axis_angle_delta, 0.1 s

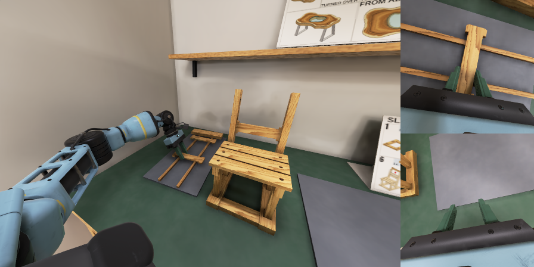R 456 -214 150, 55 16 -82, 27 -96 -1, 52. L 564 517 30, 16 -43 -89, -93 -36 0, 33. Base. Head 43 26. Camera 202 63 435, 66 61 -44, 68 -73 0

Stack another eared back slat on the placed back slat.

left position: 0.0 0.0 0.7; rotation: 0.98 0.02 0.18 0.1; gripper: 2.3
base: 0.0 0.0 0.0
head: -0.1 0.0
